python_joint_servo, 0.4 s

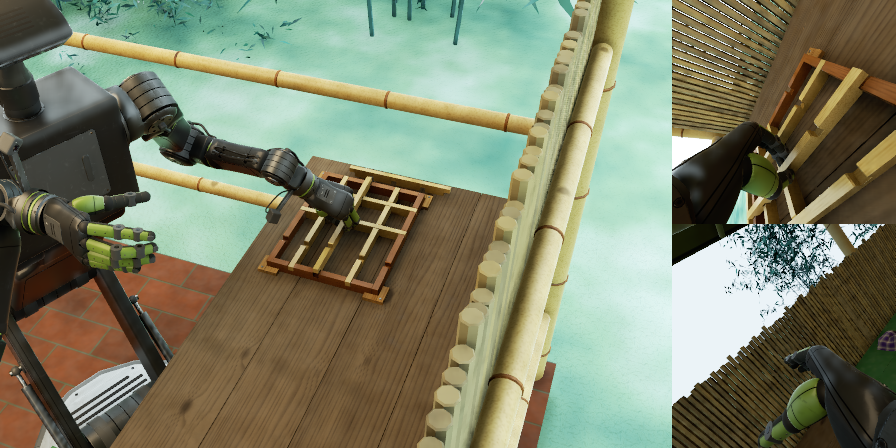R joints 61 20 -30 138 19 -89 117, 449 -25 1297, 49 86 -11, 87 -47 15, 96, tips 15 -12 123, 21 106 124, 4 106 125, -13 107 122, -28 104 102. L joints -34 25 34 126 8 -69 7, 254 529 815, -13 41 -90, -93 -37 -3, 6, tips 15 -36 123, 22 -57 125, 7 -57 125, -10 -40 58, -19 -35 60. Torso joints 429. Base. Camera 1230 -379 1998, -55 50 -66, 69 72 -3
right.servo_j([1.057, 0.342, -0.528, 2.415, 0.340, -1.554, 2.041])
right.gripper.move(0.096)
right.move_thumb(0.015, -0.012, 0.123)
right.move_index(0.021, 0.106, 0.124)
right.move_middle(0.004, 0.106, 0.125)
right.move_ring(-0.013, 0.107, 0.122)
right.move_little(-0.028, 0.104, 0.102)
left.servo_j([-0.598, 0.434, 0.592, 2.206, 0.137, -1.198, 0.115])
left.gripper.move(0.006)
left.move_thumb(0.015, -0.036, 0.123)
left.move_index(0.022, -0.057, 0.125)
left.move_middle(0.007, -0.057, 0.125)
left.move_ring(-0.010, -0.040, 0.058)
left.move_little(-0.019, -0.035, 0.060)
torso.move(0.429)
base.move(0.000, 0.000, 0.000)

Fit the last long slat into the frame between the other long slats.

left.servo_j([-0.596, 0.422, 0.577, 2.185, 0.119, -1.171, 0.116])
left.gripper.move(0.000)
left.move_thumb(0.018, -0.062, 0.111)
left.move_index(0.020, -0.042, 0.119)
left.move_middle(0.005, -0.044, 0.118)
left.move_little(-0.018, -0.036, 0.059)
